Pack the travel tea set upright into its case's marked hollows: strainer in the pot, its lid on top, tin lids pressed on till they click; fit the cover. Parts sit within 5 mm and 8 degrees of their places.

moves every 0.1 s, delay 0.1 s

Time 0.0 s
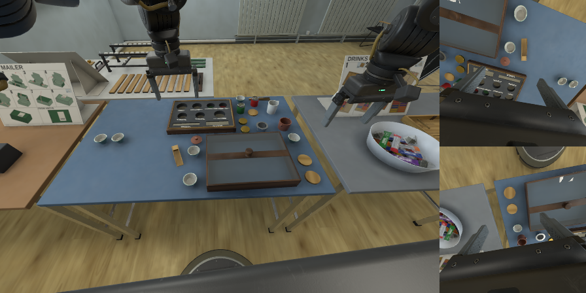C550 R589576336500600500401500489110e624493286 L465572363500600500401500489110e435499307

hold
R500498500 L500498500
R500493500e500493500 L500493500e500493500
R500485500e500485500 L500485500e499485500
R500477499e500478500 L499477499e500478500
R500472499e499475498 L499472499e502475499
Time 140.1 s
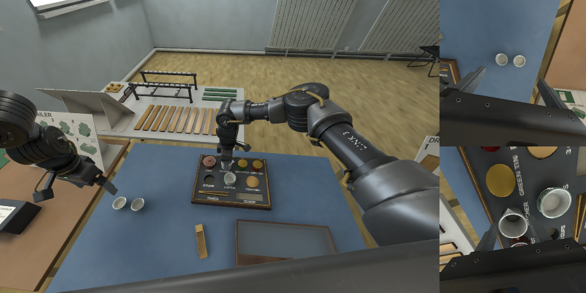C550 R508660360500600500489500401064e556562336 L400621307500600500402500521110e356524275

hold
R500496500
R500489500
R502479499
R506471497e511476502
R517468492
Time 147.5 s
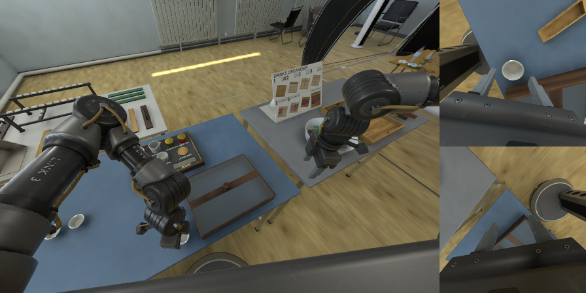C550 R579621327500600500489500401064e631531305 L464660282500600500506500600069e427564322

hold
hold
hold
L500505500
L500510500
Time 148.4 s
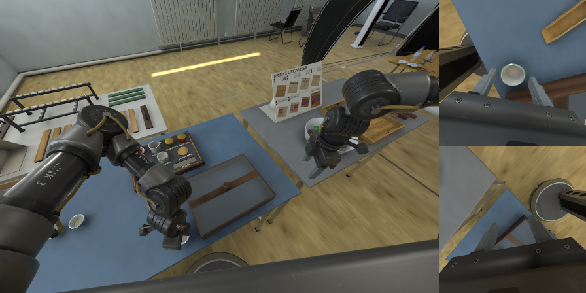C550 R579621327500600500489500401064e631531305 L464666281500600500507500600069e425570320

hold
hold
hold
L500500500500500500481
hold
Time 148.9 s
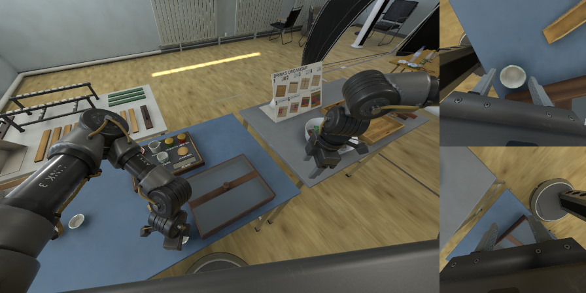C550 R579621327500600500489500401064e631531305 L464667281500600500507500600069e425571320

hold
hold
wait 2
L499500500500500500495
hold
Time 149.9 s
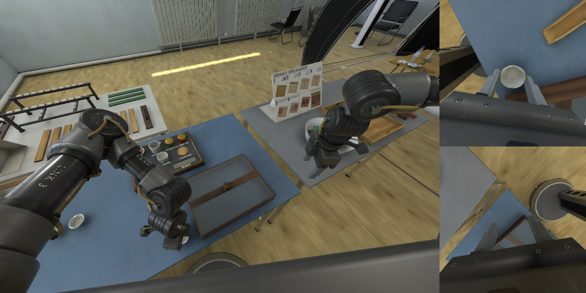C550 R579621327500600500489500401064e631531305 L464667281500600500506500600053e425570320

L493478509
L485475519
L477475530500501500500
L471478538
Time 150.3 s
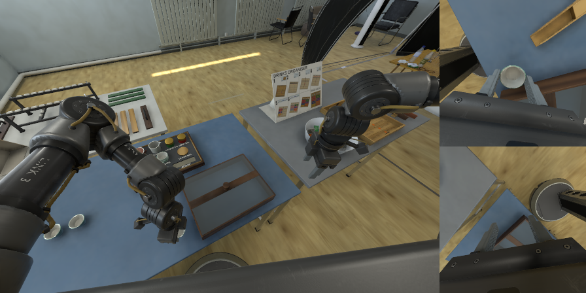C550 R579621327500600500489500401064e631531305 L459657288500600500507500600053e415560321

L467481543e445468487
L466484545e448472483
L466486546500501500500e453478481
L466488546e459481481
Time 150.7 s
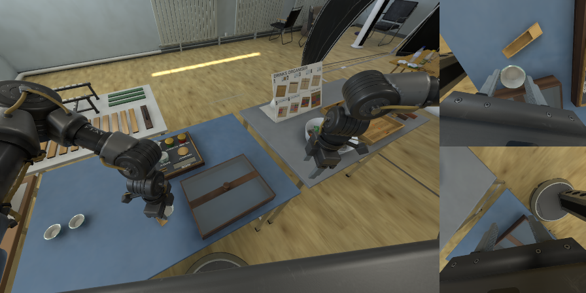C550 R579621327500600500489500401064e631531305 L446651305500600500508500600053e395549314

L466490546501501500500e466486482
L466491545e475487485
L466493546e481489488
L465494546500501500500
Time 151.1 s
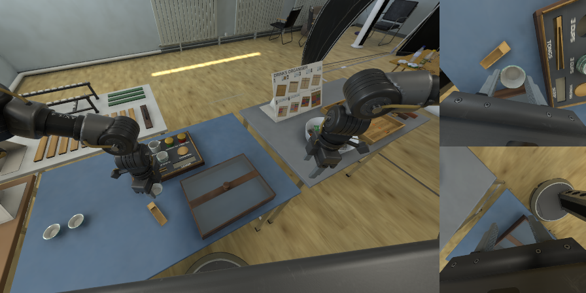C550 R579620327500600500489500401064e631531305 L433647323500600500509500600053e384543308

L465496547
L465498546
L466500546
L466502545501501501500
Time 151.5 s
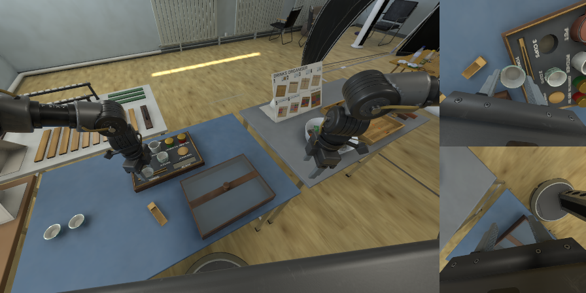C550 R579621327500600500489500401064e631531305 L419646342501600499510501600053e382543307

L468506544
L471510540
L477517531e509521508
L485521519501501500500e508521506
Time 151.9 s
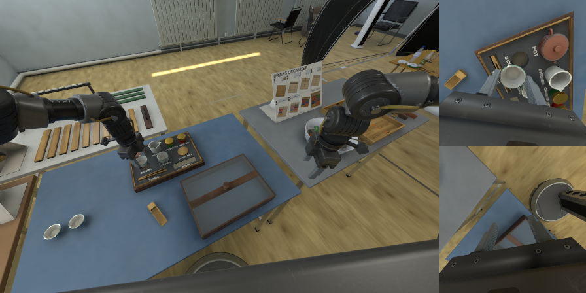C550 R579621327500600500489500401064e631531305 L407650357500600500511500599053e385548309

Re500500500 L493520508e505516504
L498514503e503510503
L501508499
hold
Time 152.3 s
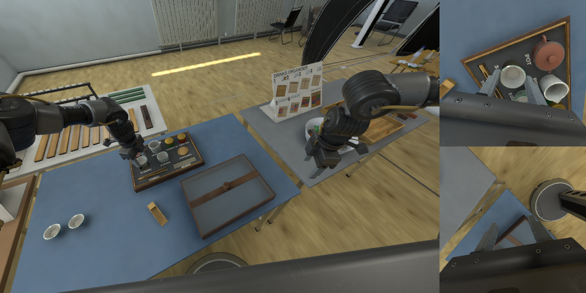C550 R579620326500600500489500401064e631531305 L405656360500600500512500599053e387552310

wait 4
L500500500
hold
hold
L500504499
L501508498
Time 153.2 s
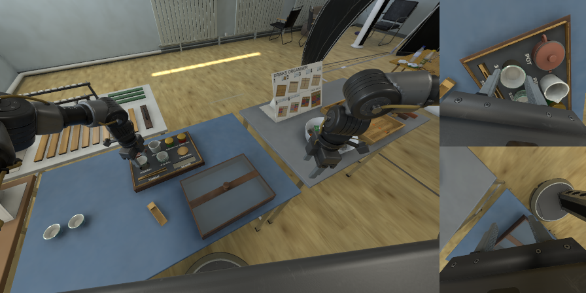C550 R579620327500600500489500401064e631531305 L405656360500600500511500599053e387553310

L501513498
L500516500
L500516500
L500514500
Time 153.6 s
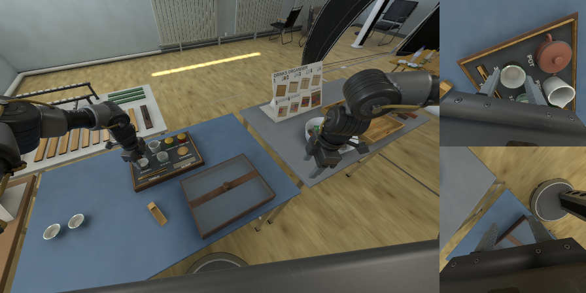C550 R579620327500600500489500401064e631531305 L406661359500600500512500599053e388557311

L500509500
L500506500
hold
hold
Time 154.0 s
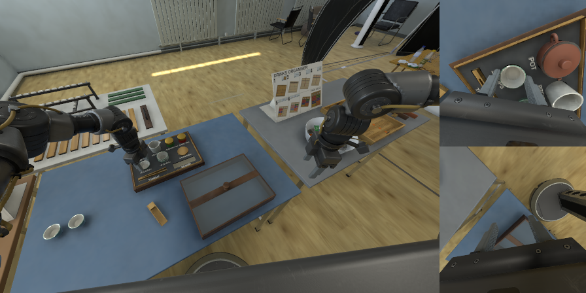C550 R579620327500600500489500401064e631531305 L406665359500600500512500599053e389559311

hold
L500500500500500500510
L499500500500500500509
hold
hold
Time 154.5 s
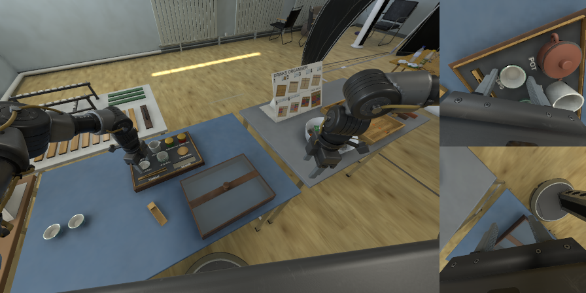C550 R579620327500600500489500401064e631531305 L406665359500600500512500599062e389559311

L500496500
L500489500
L497481496
L492476489
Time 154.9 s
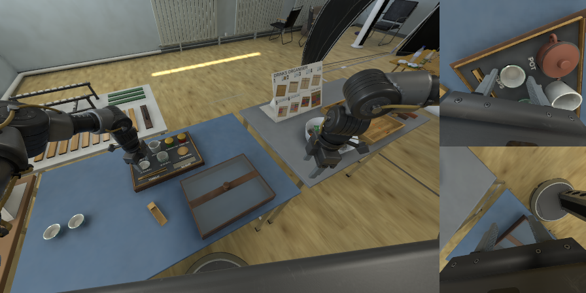C550 R579620327500600500489500401064e631531305 L405662359500600500512500599062e387557310

L483475480500500500507
L473477469
L465481462
L462485458499501499500
